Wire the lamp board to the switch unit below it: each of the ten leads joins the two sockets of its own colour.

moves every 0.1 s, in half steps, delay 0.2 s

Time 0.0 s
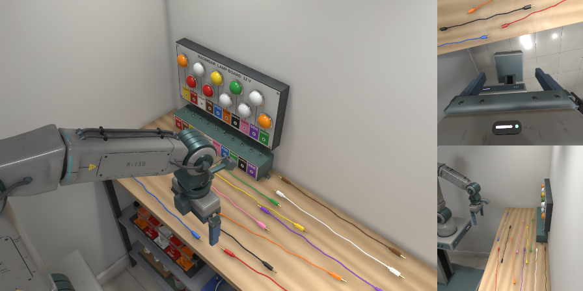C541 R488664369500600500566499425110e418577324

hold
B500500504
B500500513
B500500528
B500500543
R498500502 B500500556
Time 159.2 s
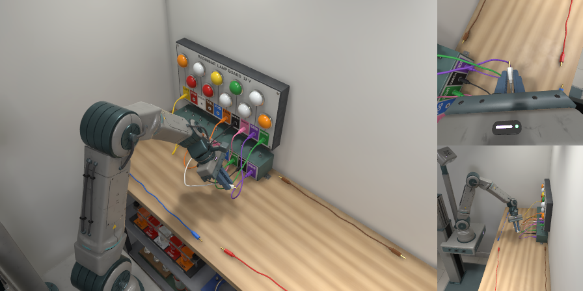C541 R509708441555582484472500404012e445608388

R448440610500456500500
R445450615500450500500
R440462618500444500500
R438470620500440500500
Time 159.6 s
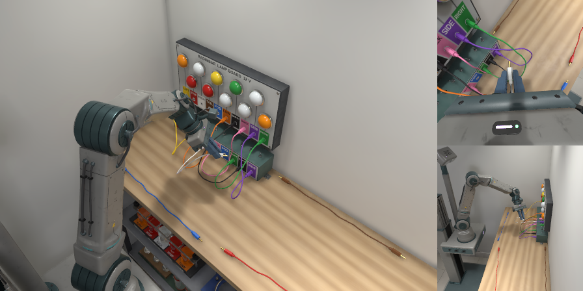C541 R499693462558582496495499400012e442607388

R436482621502438500500
R434490621502440500500
R431502622502442500500
R434512621502444500500e519528553
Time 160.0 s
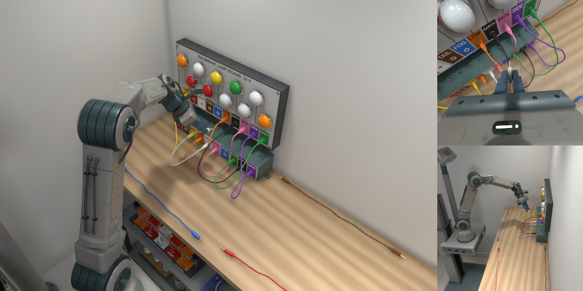C541 R487688487554582519535498407012e441609393

R444522619502452500500e524536562
R460530612502460500500e524544569
R484532597502472500500e523548566
R504528577502482500500
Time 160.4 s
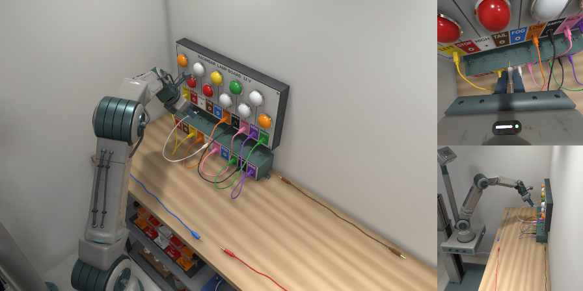C541 R475690511544582537566498425012e444614404

R520518551
R522510533
R513502515500500498500
hold
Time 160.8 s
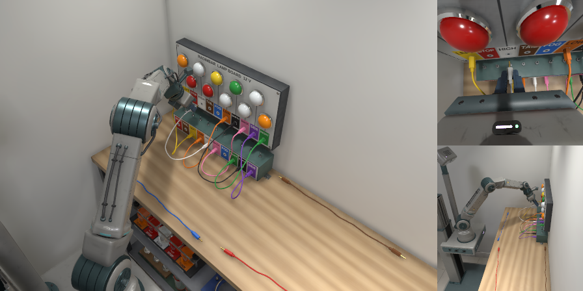C541 R476695525539582542574499433012e449623415

hold
hold
hold
R502500500
R505500503
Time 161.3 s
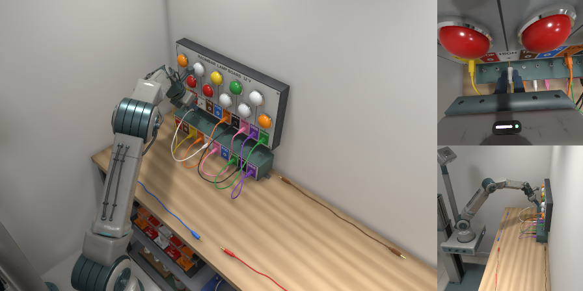C541 R477695526540581542574498433012e449625417

R507500508
R508500510
R508500510
R509500508
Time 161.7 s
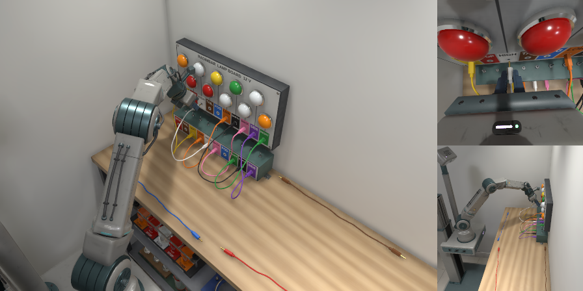C541 R478695527540581542574498433012e450625417

R509500508
R509498508
R511498508
R512498511502500498500
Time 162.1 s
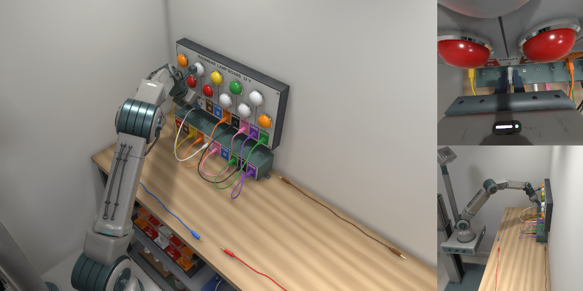C541 R479695529540582542574498433012e450627419

R512498509
R514498509505502497500
R518498512507502495500
R520498512
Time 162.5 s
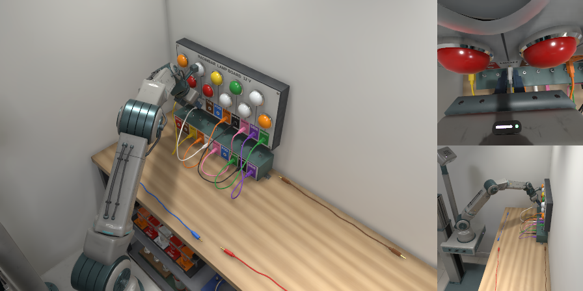C541 R480695530540582542574498433012e451628420

R520498510505500495500
R526498512505502495500
hold
R522498511
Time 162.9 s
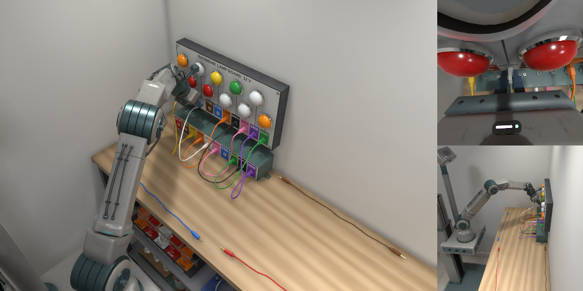C541 R481696531541581543574499433012e451629420

R519498508
R515498505503502496500
R513498505
R510498502500500498500
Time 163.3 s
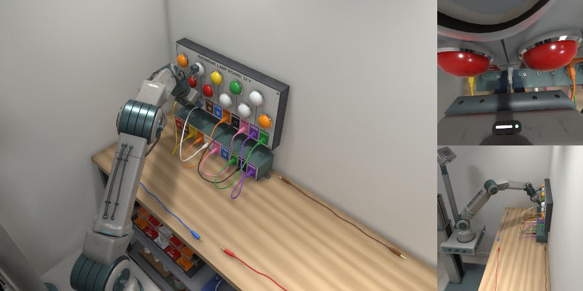C541 R481696531541581543574499433012e451628420

R506498499
R502498498500500500500
R500498498
hold
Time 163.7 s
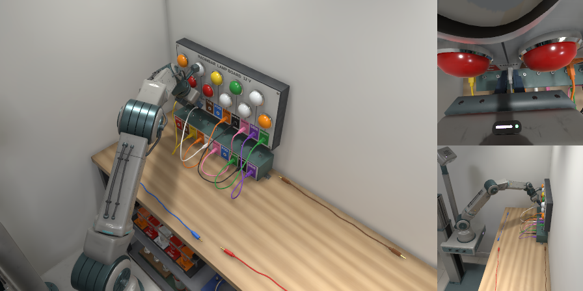C541 R481695531540581543574499433012e451628420

R500498498
hold
hold
R500498498498500500515
hold
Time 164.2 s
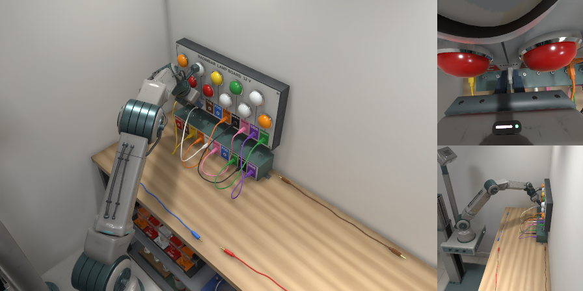C541 R481695531540581543574499433012e451628420

hold
hold
R490492490
R473476472500498502500
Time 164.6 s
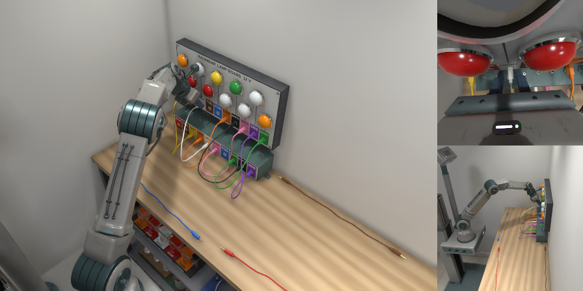C541 R481695530540581542574498433027e451628420

R445464450497490504500
R420462434492476507500
R403472426485462511500
R397480425477452513500e513464439
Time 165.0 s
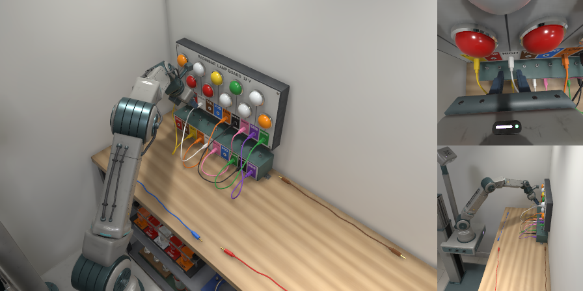C541 R473691524537582543577499437027e449623415

R399488428472446515500
R402494432471444512500
R402498432472444508500
R401500434474442505500
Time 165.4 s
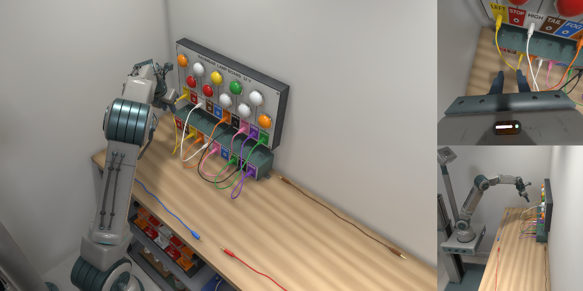C541 R453687510516591538594499465027e450615402

R402506432481440502500
R402516432487438501500
R404536433496438501500
R411558438502436502500
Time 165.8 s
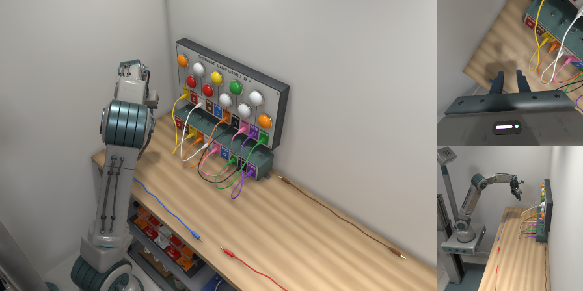C541 R433688497500596527600498505027e450612397

R424582445505438503500e520502494
R440604457509442506500e536516516
R458616469509448506500e544528534
R474614480507458506500
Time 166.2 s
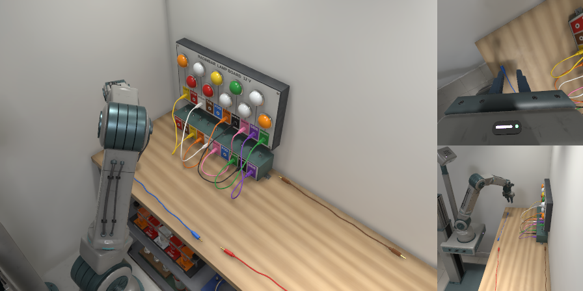C541 R417698486489596526591499542027e450611393

R486600489503470505500
R495580495502484502500
R498552498502492500495
hold
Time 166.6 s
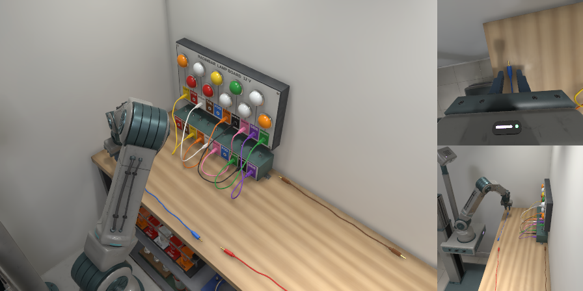C541 R411721482478594525574499568027e458617402

R500504500
hold
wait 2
R502508498
R503518496500498500500
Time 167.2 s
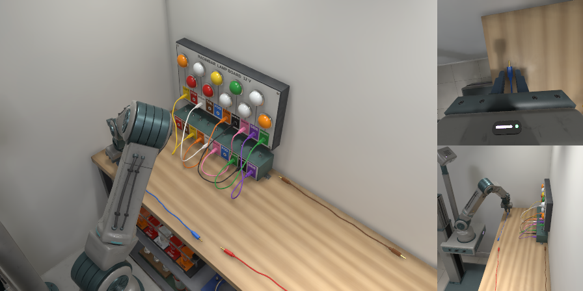C541 R410727481477594525571499570022e459620405

R503528495
R500528498
R500522498
R500512500
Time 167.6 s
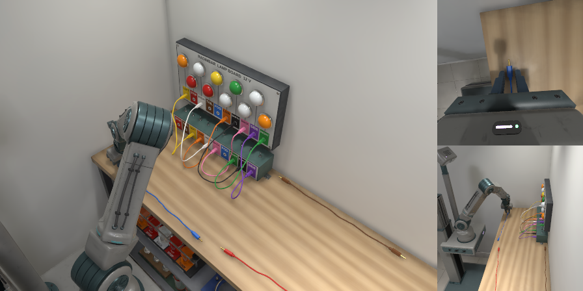C541 R411730481477594525570499571022e459621407

hold
R500502500
R500500500500500500478
hold
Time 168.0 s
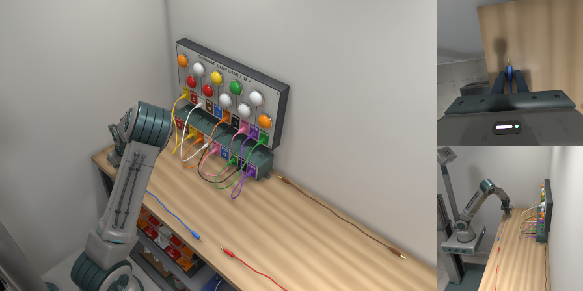C541 R411734481477594525570499571022e459622408

hold
hold
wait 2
R490480510
R475460523
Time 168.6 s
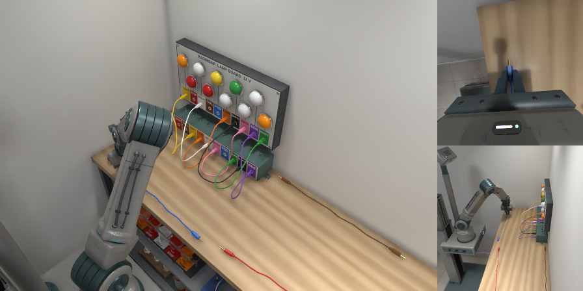C541 R411734481477594525570499571012e459622408

R447454546500506500500
R427462564500512500500
R416474570500516500500
R420484559500516500500
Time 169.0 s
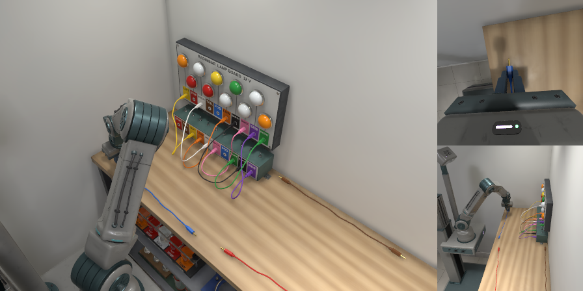C541 R404727487477594525572499569012e456621409

R436492533502516500500
R453496509502514500500
R481498474502514500500
R506498444500514500500
